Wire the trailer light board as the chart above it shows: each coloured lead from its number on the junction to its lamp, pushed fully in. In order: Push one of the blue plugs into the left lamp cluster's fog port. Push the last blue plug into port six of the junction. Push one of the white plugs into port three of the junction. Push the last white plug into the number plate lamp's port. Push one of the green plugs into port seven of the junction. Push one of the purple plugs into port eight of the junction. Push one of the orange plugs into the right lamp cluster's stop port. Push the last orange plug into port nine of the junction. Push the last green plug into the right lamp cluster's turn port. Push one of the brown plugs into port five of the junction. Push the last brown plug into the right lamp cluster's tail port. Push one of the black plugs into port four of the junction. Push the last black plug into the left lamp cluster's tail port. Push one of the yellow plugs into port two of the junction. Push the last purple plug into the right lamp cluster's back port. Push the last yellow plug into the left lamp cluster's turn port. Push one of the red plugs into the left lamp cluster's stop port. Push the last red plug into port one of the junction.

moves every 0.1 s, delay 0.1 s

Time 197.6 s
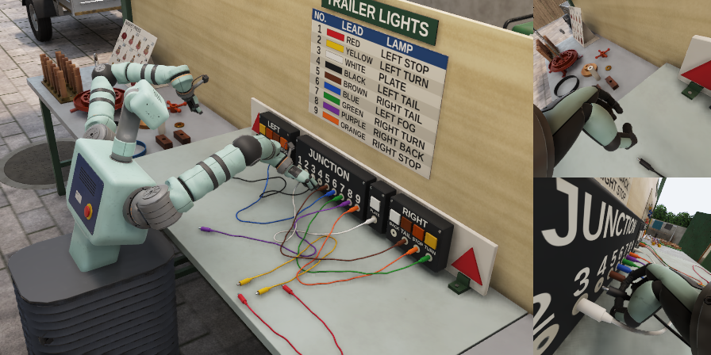C530 R540768699553584516553482417002t514528590i517548592m506538553e484704648 L438731775544590492538474411012t515478590i514443591m505463562e354692770

R504498500
R504498501502500500500t501510495i500490494
R504499501503500502500t502512494i501488493
R502499501504499503500t502514493i501486491
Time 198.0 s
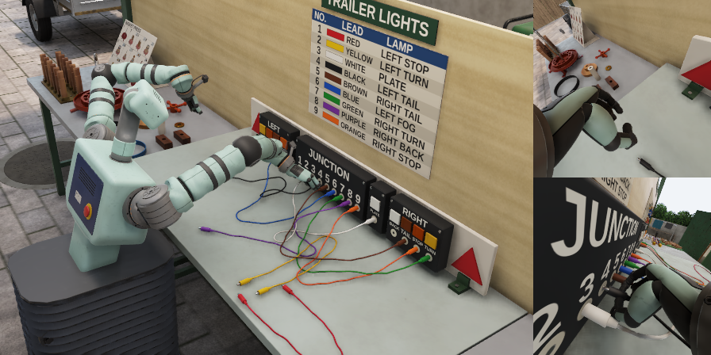C530 R542767700552584517553483417002t514528590i516548592m506538553e485705648 L438731775544590492538474411012t515478590i514443591m505463562e354691770

R501498501506499503500t503516492i503485490
R501498500505500503500t504517491i504484489
R500498500503500503500t504519490i503482488
hold
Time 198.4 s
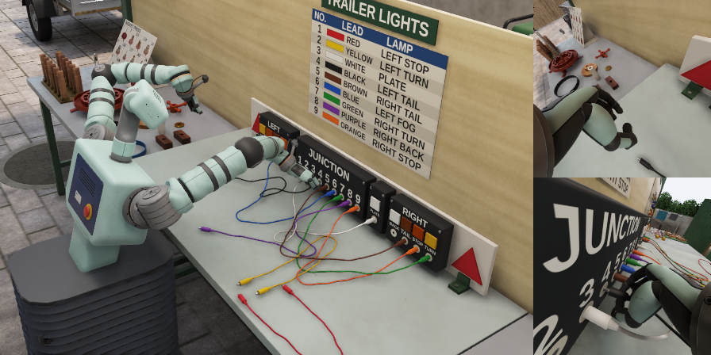C530 R542767701549584522554491416002t513529590i516547592m506538553e486704646 L438731775544590492538474411012t515478590i514443591m505463562e355691770

hold
Rt505518490
hold
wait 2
R499499499
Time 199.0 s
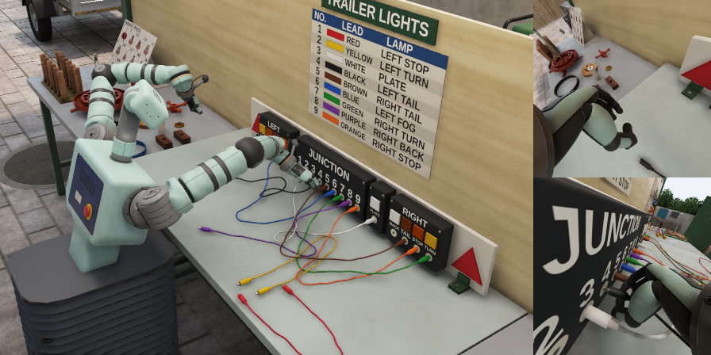C530 R542767701548585523554492416001t513529590i516548592m506538553e486704645 L438731775544590492538474411012t515478590i514443591m505463562e355692770

R498499497
R497499496
R497499496t503516491i503483488
R497499496t502512494i502487491m500500499
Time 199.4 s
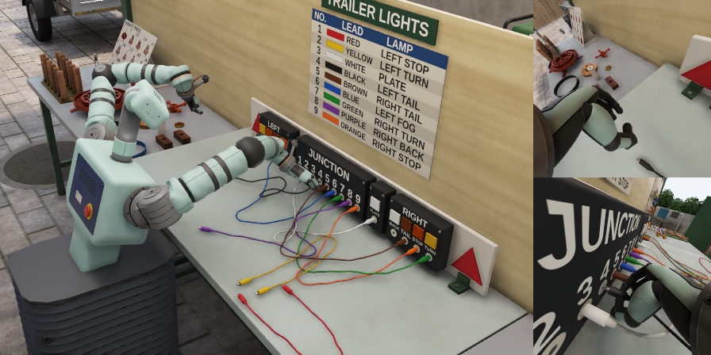C530 R541767700548585523554492416001t514529590i516548592m506538553e487703645 L438731775544590492538474411012t515478590i514443591m505463562e354692770

Rt502508497i502490495
hold
hold
Rt502509496
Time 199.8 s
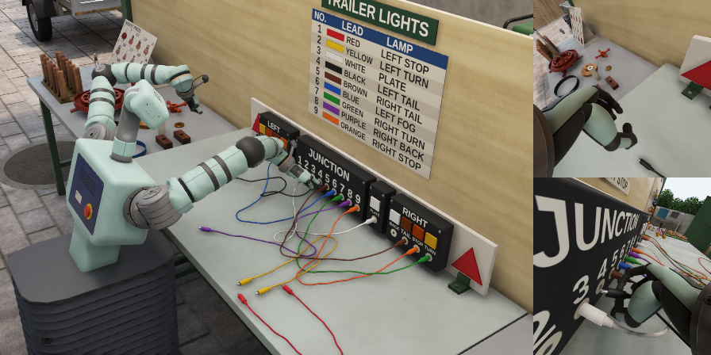C530 R541768700548585523554492416001t513529590i522547592m506538552e487703644 L438731775544590492538474411012t515478590i514443591m505463562e354691770

hold
hold
hold
Rt504509496i494492494m500500501
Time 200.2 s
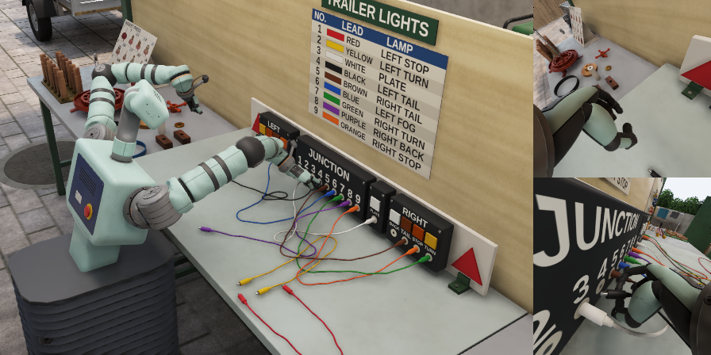C530 R541768700548585523554492416001t513529590i523546592m506538552e487703644 L438731775544590492538474411012t515478590i514443591m505463562e354692770

hold
hold
hold
hold
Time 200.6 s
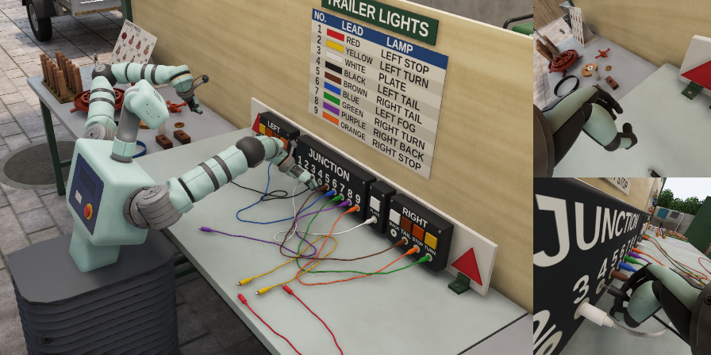C530 R541768700548585523554492416002t515528590i515548592m506538553e487703644 L438731775544590492538474411012t515478590i514443591m505463562e354692770

Rt502509496i502491495
Rt502508497i502492496
Rt501507497i501493496
hold
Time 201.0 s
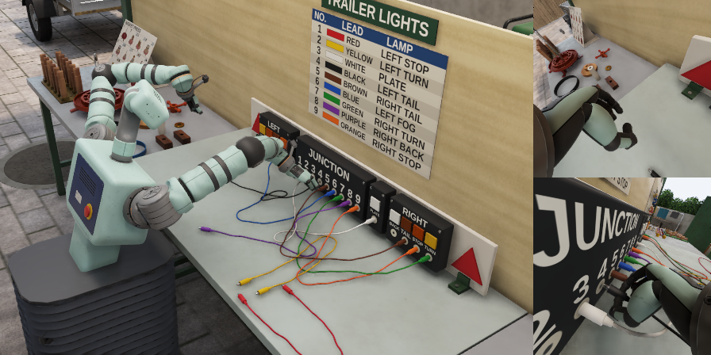C530 R541768700548585523554492416003t516528590i516548592m506538553e487703644 L438731775544590492538474411012t515478590i514443591m505463562e354692770

Rt500506497
Ri501494497
Rt500506498
hold
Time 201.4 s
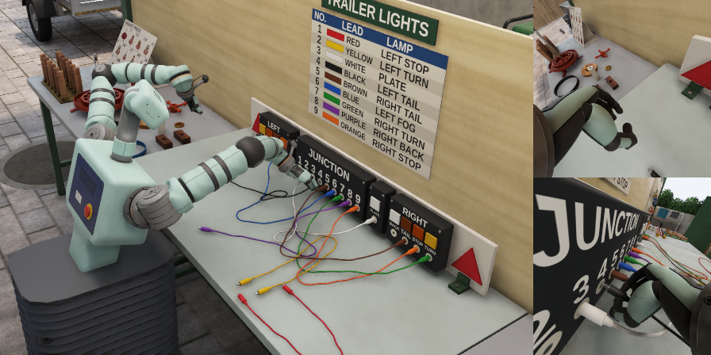C530 R541768700548585523554492416003t515528590i515548592m506538553e487703644 L438731775544590492538474411012t515478590i514443591m505463562e354692770

hold
R499499499
R499500500
R500500501
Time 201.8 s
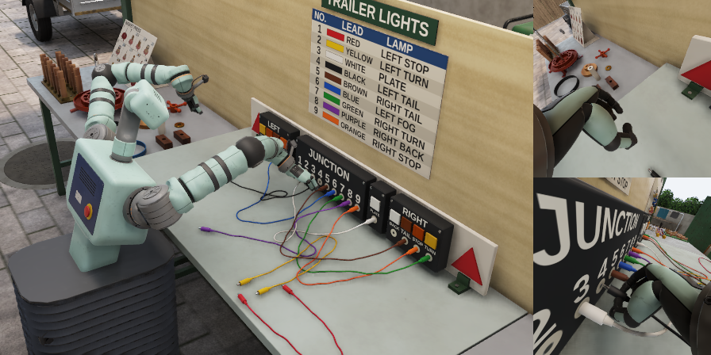C530 R541768700548585523554492416003t515527591i515548592m506538553e487703644 L438731775544590492538474411012t515478590i514443591m505463562e354692770

R501500502
R502500502
R502499501
R502497501502500500500t501506497i502493496
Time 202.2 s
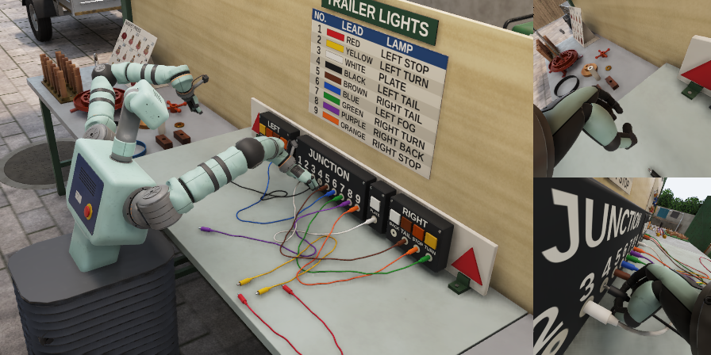C530 R541768701548585523554492416003t514528591i515548592m506538553e486704646 L438731775544590492538474411012t515478590i514443591m505463562e354691770

R501496501503500501500t501507497i502492496
R501495500502500501500t501508496i502491495
R501496500502500501500t501509496i501490494
Rt501510495i501489493
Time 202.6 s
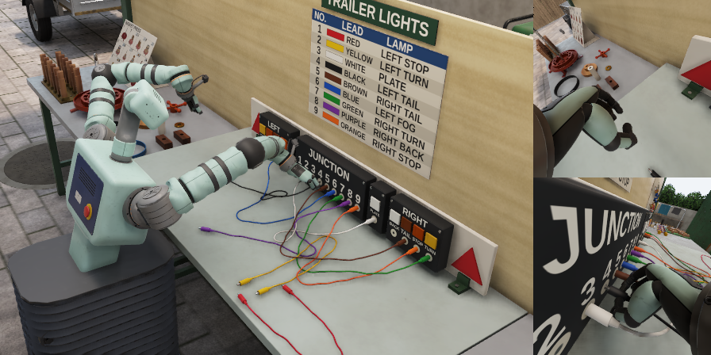C530 R542768702547585525554495416003t514528590i516548592m506538553e487704645 L438731775544590492538474411012t515478590i514443591m505463562e354692770

hold
hold
Ri499489494
hold
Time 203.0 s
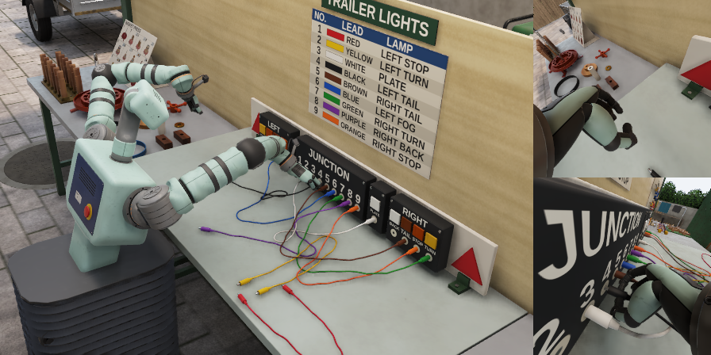C530 R542768701546585526554497416002t514528590i520548592m506538553e487704644 L438731775544590492538474411012t515478590i514443591m505463562e355692770

hold
R499497502t502512494i498488493
R500496502501499501500t503518490i499483488m500499500
R500496503i500482488
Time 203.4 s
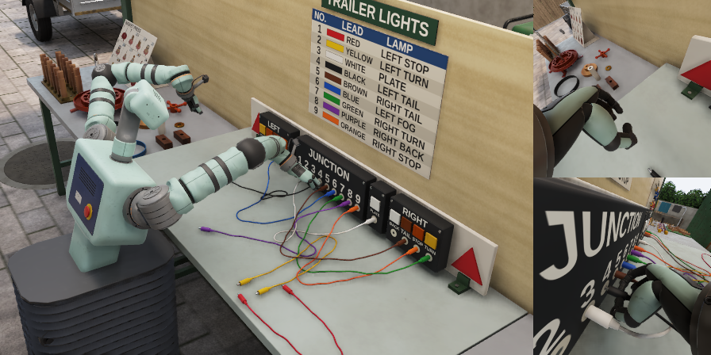C530 R542767702546585527554497416002t514529590i518548592m506538553e487704644 L438731775544590492538474411012t515478590i514443591m505463562e355692770

R501496503502500501500
R503497504i503482488
R505498504
R505498505
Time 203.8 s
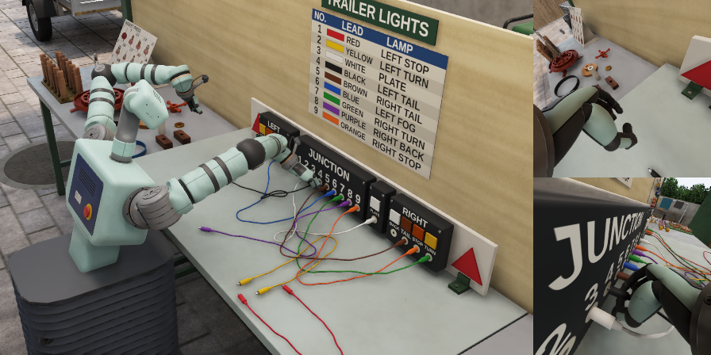C530 R542767702545585528554500416000t513530589i516548592m506538553e487705644 L438731774544590493538474411012t515478590i514443591m505463562e355692770

R505498505
R505498505
hold
R501498502
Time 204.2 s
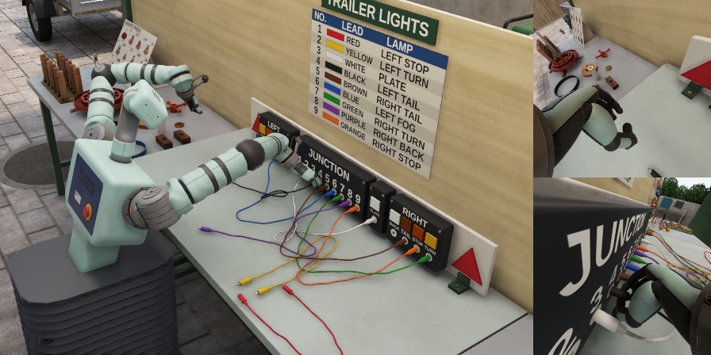C530 R543767703545585528554500416000t512530589i515548592m506538553e487706645 L438731774544590493538474411012t515478590i514443591m505463562e355691770

R499498500
R498498500
R498497500
R498497500
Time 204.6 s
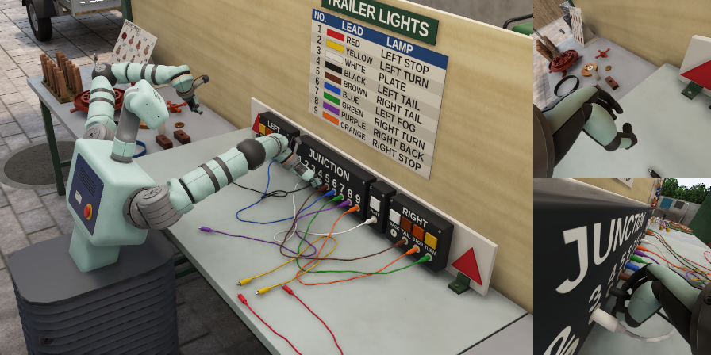C530 R543767703545585528554500416000t513530590i515548592m506538553e487705645 L438731775544590492538474411012t515478590i514443591m505463562e355691770

hold
hold
R499498499
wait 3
R499498498
hold
Rt503518489
hold
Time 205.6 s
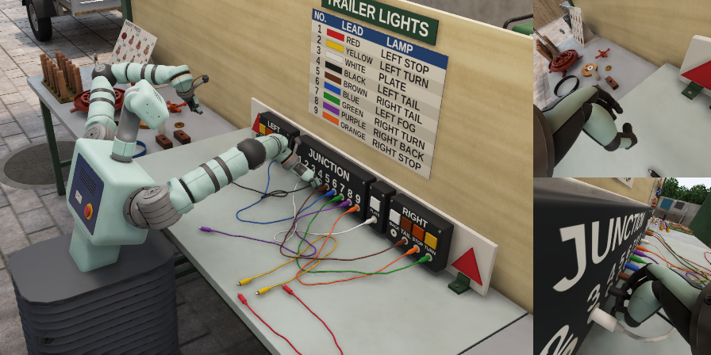C530 R543767703545585528554499416000t514530590i516548592m506537553e487705644 L438731775544590492538474411012t515478590i514443591m505463562e354692770

Rt502513493i503487492
Rt501504498i501496498 L500499497501498500500t500499500
Rt500499500i501500500 L501501495501495500500
Rt500499500i500501500 L502503492501490500500
R500498499t500498500i500501500 L503504489502486500500
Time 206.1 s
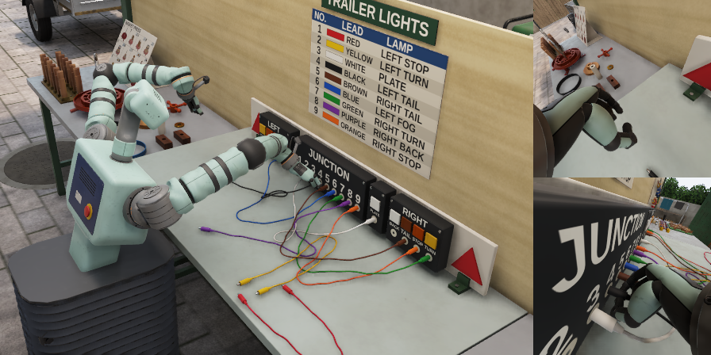C530 R543767703545585528554499416002t514528590i516549592m506537553e487704644 L438732774544590496543475413012t515478590i514443591m505463562e356691769

R499496500t500498500i499502500 L505506487502484501500
R498491501t500497499i499503499 L505507486502482501500
R497484500t501496499 L505507486503481501500
R493476495500499501500t501496500 L505507487503481501500
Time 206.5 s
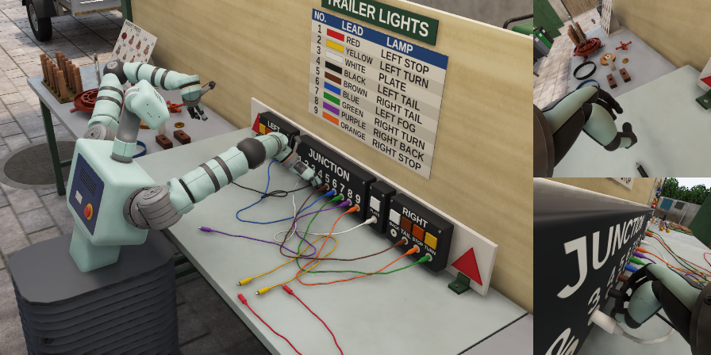C530 R543765703545585528554500416005t513527590i515552592m506537553e487704644 L441736769542590510564478426012t515477590i514443591m505463562e365688768

R486470484501498502500t501499500i500502500m500500502 L505507487502481501500
R481467472502498504500t500501501m500500505 L505507486502482501500
R483471460502497506500m500498506 L505507486502482501500
R487475453502496507500m500499506 L506507486502481502500
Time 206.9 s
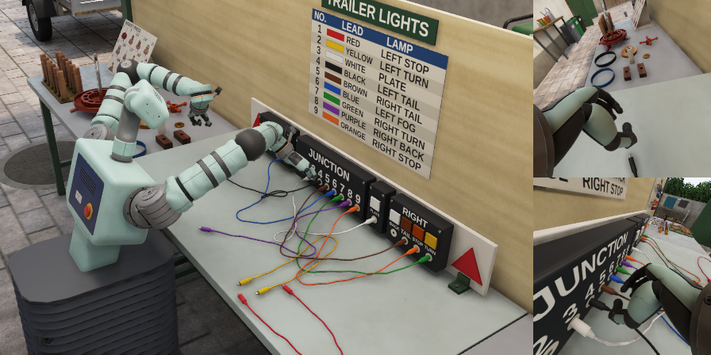C530 R537754697542586531556502418008t514525590i515553591m506537555e487692635 L443739765537590523581481444012t515477590i514443591m505463562e378686765

R489478450503496508500m500500505 L507507487502481502500
R490479449502496508500 L506507487502482502500
R489479449502496508500i500499500 L505507487502482502500
R489478450502496508500 L505508488502482502500
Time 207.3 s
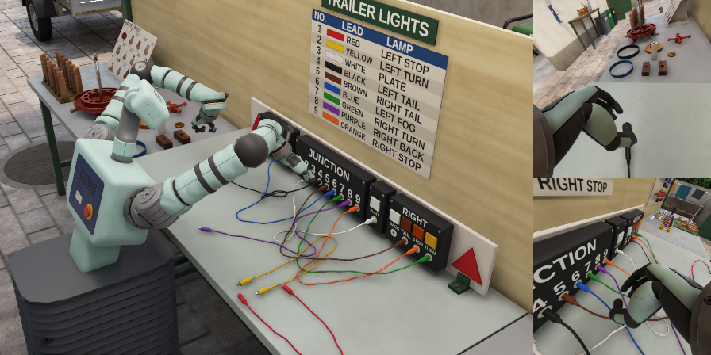C530 R531743674529588538562513422007t514526590i515554591m506537561e488683609 L446744759524590537595486473012t515477590i514443591m505463562e390686761

R489479451501495508500 L506508488501482502500e525505489
R489481453501495508500e492509448 L506507488501481502500e524505488
R491484460501497506500e494514457 L505507488501481502500e523507489
R493487469501498505500e495514469 L505508489501482502500e521506490
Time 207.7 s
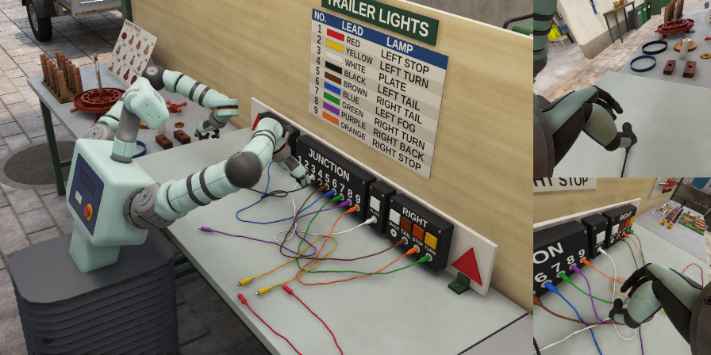C530 R526735653516589542565523428007t514526590i515553591m506537562e484683582 L448747754509590544599490501012t515477590i514443591m505463562e401688757

R495490479500498504500e497510481 L506508490501482502500e521507488
R497493488e499506491 L506508490501482502500e520508488
R498496495 L505508489500481502500
L505508489500481502500
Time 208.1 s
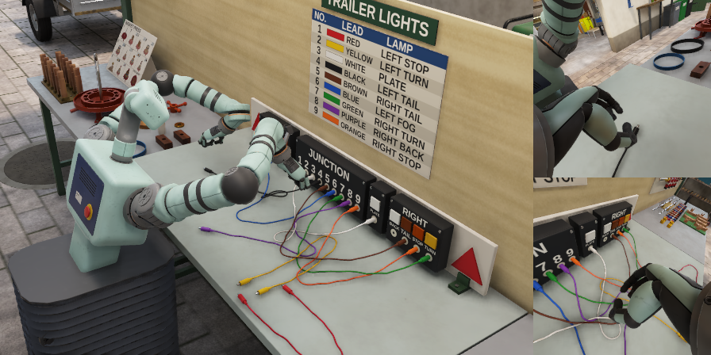C530 R524731645511589543566526429007t514526590i515553591m506537562e482688572 L451752749492589546595493529012t515477590i514443591m505463562e409691752

R498498500500500500500 L505508490500482502500e514512493
L504509491500482502500e514512493
L501511494499482502500
R499499500 L499515497499482502500
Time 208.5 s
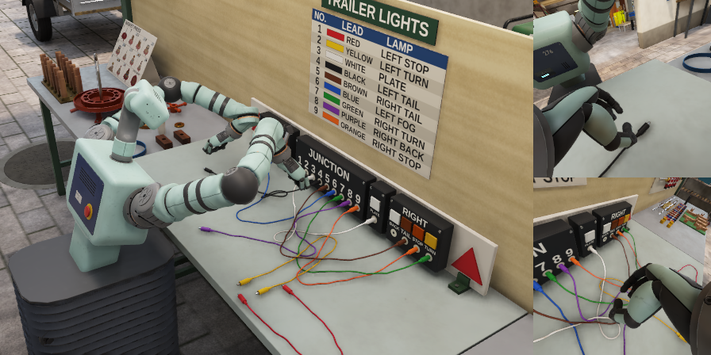C530 R524731645511589543566526429007t514526590i515553591m506537562e482688571 L453756744476588541583497555012t515477590i514443591m505463562e415696749

L496517502499484502500
L493518505499487502500
L493513504500491501500
L495507503500495500500
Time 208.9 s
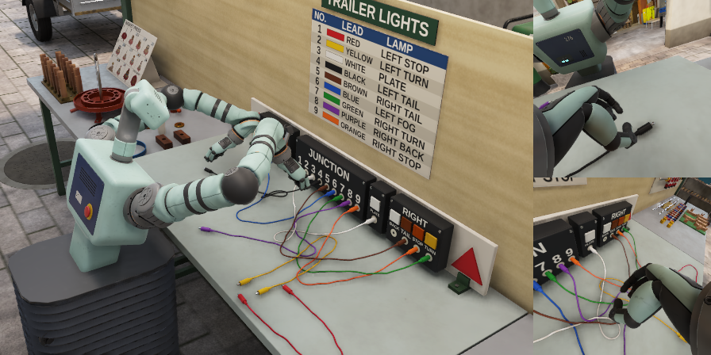C530 R524732645511589543566526429007t514526590i515553591m506537562e482688571 L451764745465587533569500573012t515477590i514443591m505463562e416705753

hold
hold
L498499500500500500500
L498499500
hold
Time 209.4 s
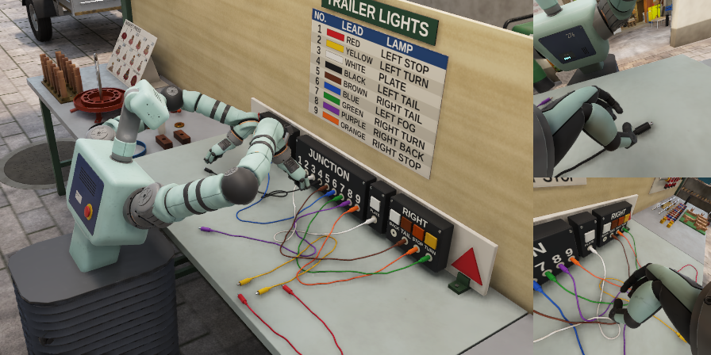C530 R524731645511589543566526429007t514526590i515553591m506537562e482688571 L450765745464587532566500575012t515477590i514443591m505463562e415707755

hold
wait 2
R498498501
hold
hold
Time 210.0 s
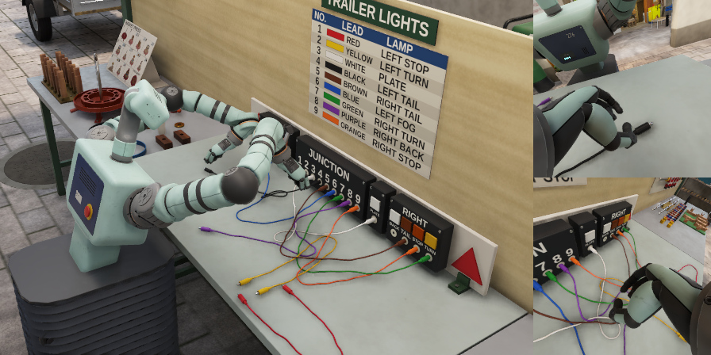C530 R524731645511589543566526429007t514526590i515553591m506537562e482688571 L450765745464587532566500575012t515477590i514443591m505463562e415707755

hold
L499499499500498500500
L499499500500496500500
L499499501500492500500
L499499501500488500500
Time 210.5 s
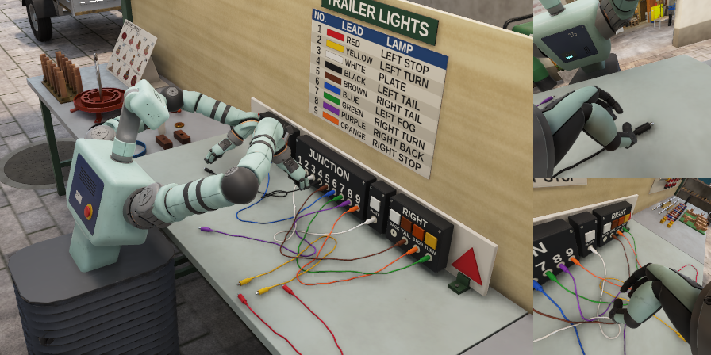C530 R524731645511589543566526429007t514526590i515553591m506537562e482688571 L451765745463587531564500577012t515477590i514443591m505463562e415707755

L499499501500485500500
L500499501500483499500
L500499501500481499500
L499499501500481500500
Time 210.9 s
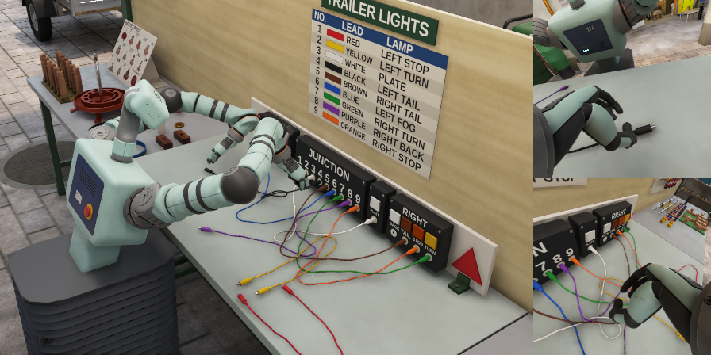C530 R524731645511589543566526429007t514526590i515553591m506537562e482688571 L451765746457587524549500587012t515477590i514443591m505463562e412711759

L499499501500481500500
L499499501500481500500
L499499502499481500500
L500498501499481500500
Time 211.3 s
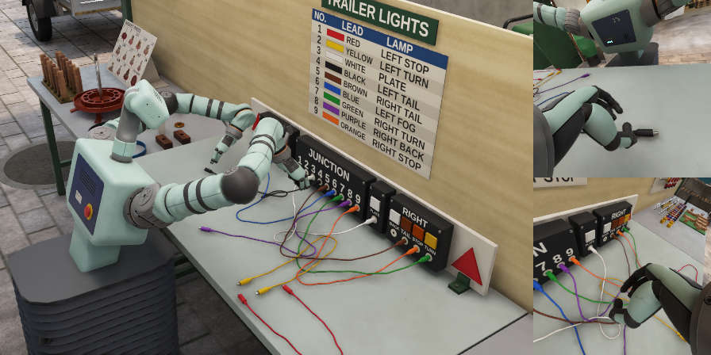C530 R524731645511589543566526429007t514526590i515553591m506537562e482688571 L451765746452587509518499598012t515477590i514443591m505463562e407715764

L500498501500481500500
L499499501500481500500
L499499501500481500500
L499499501500481499500
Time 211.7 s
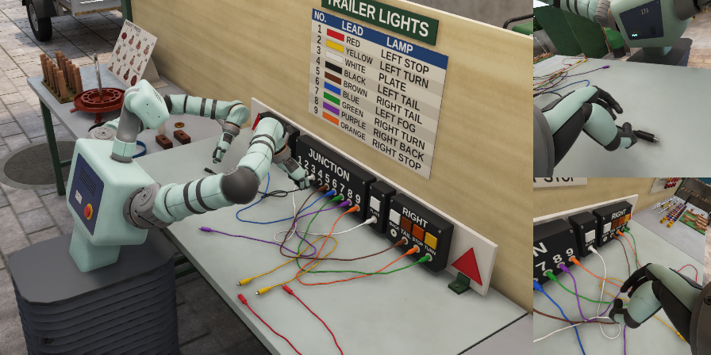C530 R524731645511589543566526429007t514526590i515553591m506537562e482688571 L452765746451587494488500599012t515477590i514443591m505463562e401719769

L499499501500482499500
L499499501500482500500
L499499501500481500500
L499498501500481500500
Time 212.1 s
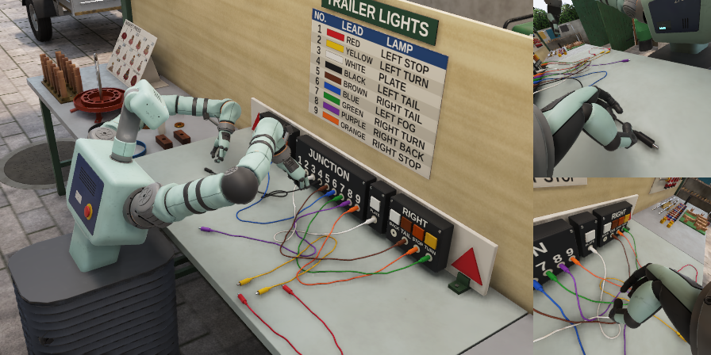C530 R524731645511589543566526429007t514526590i515553591m506537562e482688571 L452765746455588483464500593012t515477590i514443591m505463562e392722773

L499498501499481500500
L499499501499481500500
L498499501500484500500
L498498500500487499500
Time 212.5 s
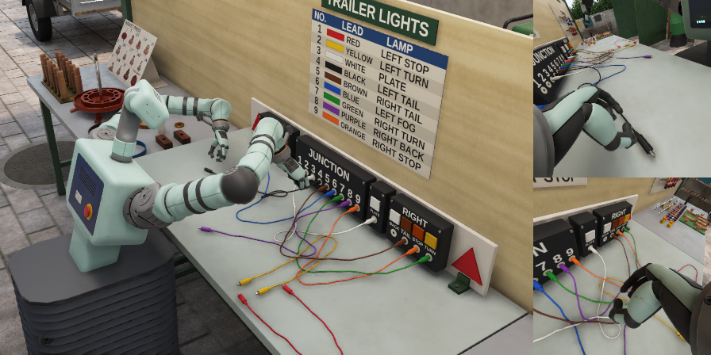C530 R524731645511589543566526429007t514526590i515553591m506537562e482688571 L452765747462587469436500577012t515477590i514443591m505463562e383723776

L499498499500491499500
L499499500500494500500
hold
hold
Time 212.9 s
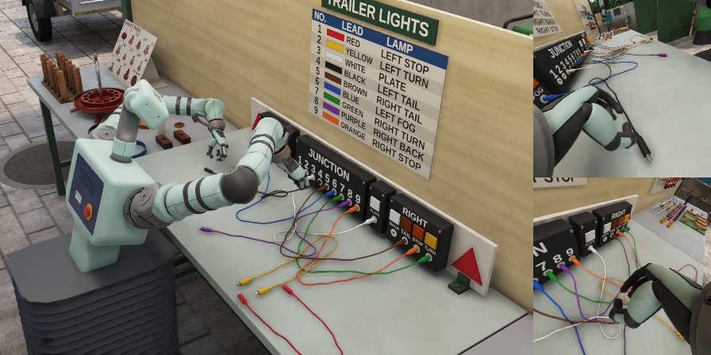C530 R524731645511589543566526429007t514526590i515553591m506537562e482688571 L452765747468588464426500567012t515477590i514443591m505463562e377723777

hold
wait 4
L500499498
hold
hold
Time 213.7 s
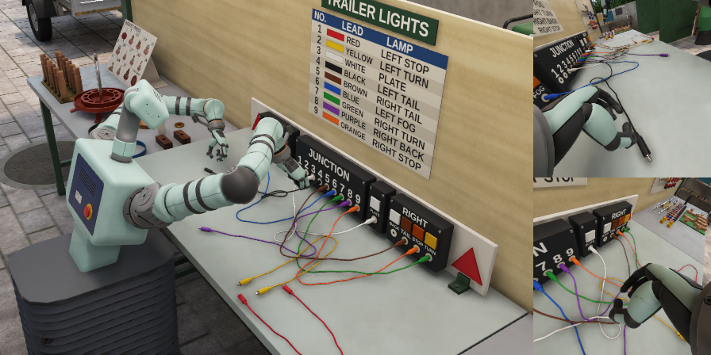C530 R524731645511589543566526429007t514526590i515553591m506537562e482688571 L453765747468587463425500566012t515477590i514443591m505463562e377723777

hold
L499498500500502500500
L499498499500504500500
L499498499500507500500
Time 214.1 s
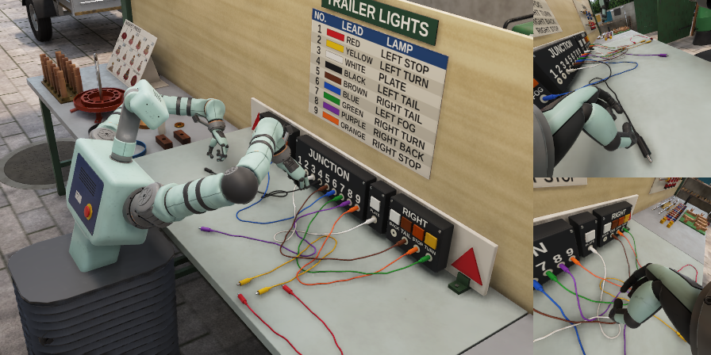C530 R524731645511589543566526429007t514526590i515553591m506537562e482688571 L453765747467587464426500567012t515477590i514443591m505463562e378723777

L499499499500511500500
L499499498500515500500
L499498497500518500500
L499498497501519500500
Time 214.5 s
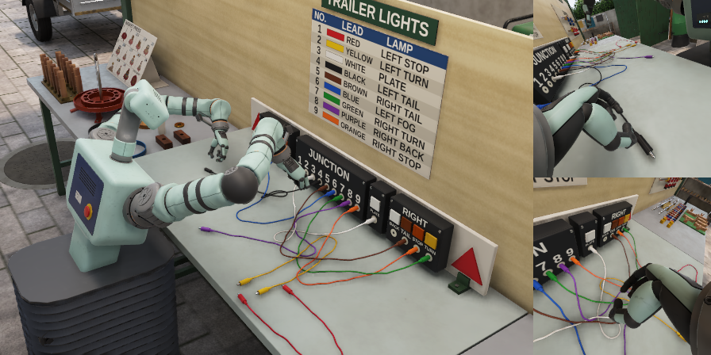C530 R524731645511589543566526429007t514526590i515553591m506537562e482688571 L452765746461587471440500580012t515477590i514443591m505463562e383723776

L499499498501519500500
L499499498500519500500
L499498497500519500500
L499498497500519500500
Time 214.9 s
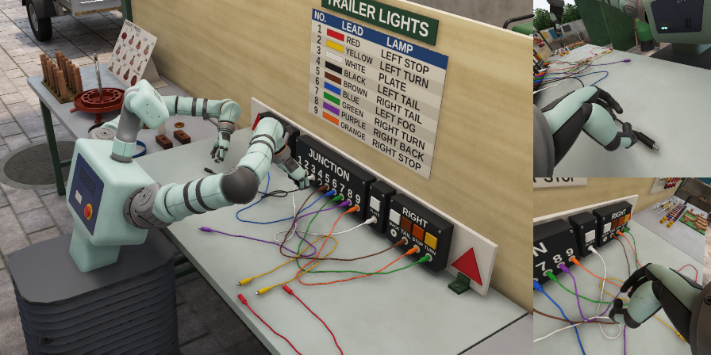C530 R524731645511589543566526429007t514526590i515553591m506537562e482688571 L452765746454587483466500594012t515477590i514443591m505463562e393722773

L498498497500519500500
L498499497500519500500
L498499497501519500500
L498498498501519500500
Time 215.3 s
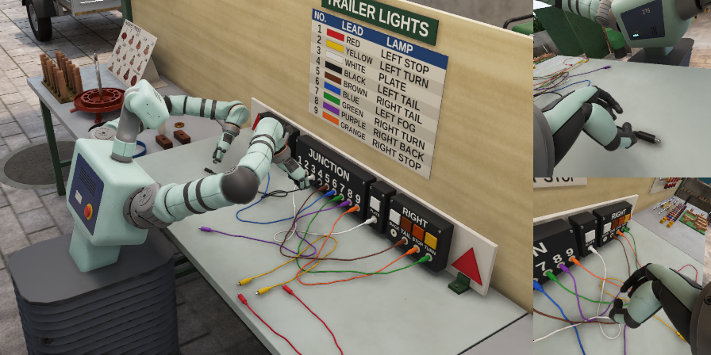C530 R524731645511589543566526429007t514526590i515553591m506537562e482688571 L452765746451587497495500600012t515477590i514443591m505463562e401720768

L498498498500519500500
L498499497500519500500
L498499497500519500500
L497498498500519500500
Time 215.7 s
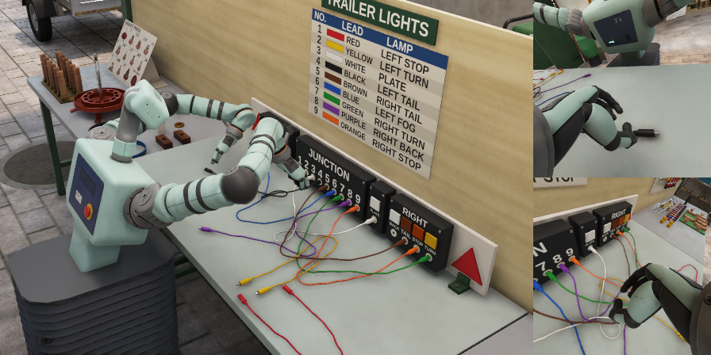C530 R524731645511589543566526429007t514526590i515553591m506537562e482688571 L452765745453587511524500597012t515477590i514443591m505463562e408716763

L497498498500519499500
L497499498500519499500
L497499498501518500500
L497499498501516500500
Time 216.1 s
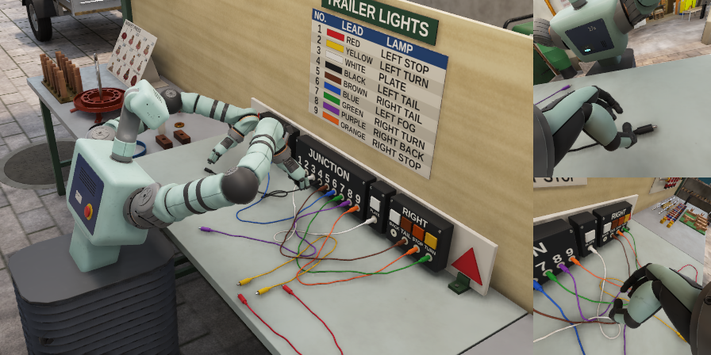C530 R524731645511589543566526429007t514526590i515553591m506537562e482688571 L451765745458588524551500586012t515477590i514443591m505463562e413711758

L498498498500513500500
L498498498500509500500
L498499499500505500500
hold
